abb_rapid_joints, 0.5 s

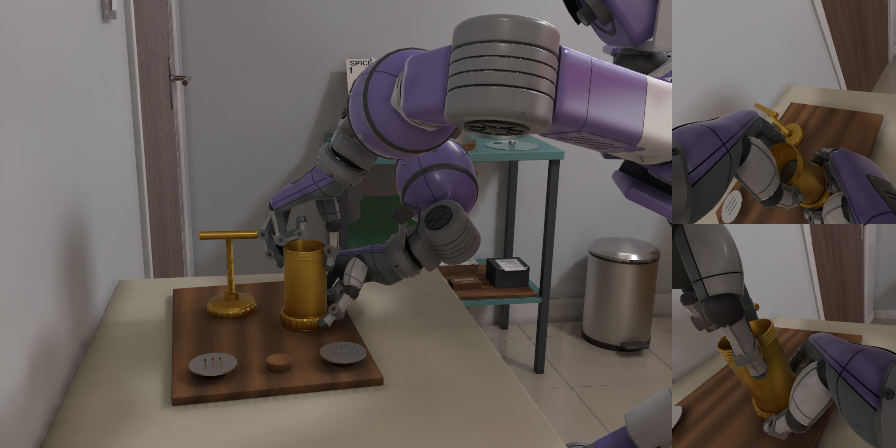R joints 124 1 -119 104 -155 87 5, 545 121 28, 55 55 -63, 71 -71 -1, 44, tips 15 6 125, 15 85 125, 6 45 63, -10 43 56. L joints 148 46 -118 116 65 -56 70, 552 127 108, 0 0 -100, -98 18 0, 51, tips 15 -12 125, 24 -78 126, 6 -78 125, -10 -40 59. Torso joints 308. Camera 322 1101 438, 18 -95 -27, -98 -19 0
T_ROB_R: MoveAbsJ [123.7,0.7,-118.7,104.1,-154.6,87.4,5.2], vmax, fine, tool0;
T_ROB_R: g_MoveTo 43.8;
T_ROB_R: Set_thumb [14.8,6.4,124.6];
T_ROB_R: Set_index [14.9,85.5,125.2];
T_ROB_R: Set_middle [6.1,44.9,62.7];
T_ROB_R: Set_ring [-10.1,42.9,55.6];
T_ROB_L: MoveAbsJ [148.4,45.8,-118.2,115.8,65.3,-56.0,69.7], vmax, fine, tool0;
T_ROB_L: g_MoveTo 51.4;
T_ROB_L: Set_thumb [14.9,-12.0,124.6];
T_ROB_L: Set_index [23.7,-78.4,125.5];
T_ROB_L: Set_middle [5.8,-78.4,125.4];
T_ROB_L: Set_ring [-9.9,-40.2,58.6];
Set_torso [307.9];

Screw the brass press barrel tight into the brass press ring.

T_ROB_R: MoveAbsJ [123.7,0.6,-118.7,103.9,-154.6,87.3,5.2], vmax, fine, tool0;
T_ROB_R: g_MoveTo 28.8;
T_ROB_R: Set_thumb [15.1,36.5,120.6];
T_ROB_R: Set_index [17.6,54.5,120.2];
T_ROB_R: Set_middle [6.1,44.9,62.6];
T_ROB_R: Set_ring [-10.1,43.0,55.5];
T_ROB_L: MoveAbsJ [138.4,51.1,-107.6,101.6,105.1,-45.6,-12.2], vmax, fine, tool0;
T_ROB_L: g_MoveTo 36.6;
T_ROB_L: Set_thumb [16.5,-41.3,118.5];
T_ROB_L: Set_index [22.4,-63.5,122.8];
T_ROB_L: Set_middle [5.8,-61.4,121.4];
T_ROB_L: Set_ring [-9.9,-41.6,56.6];
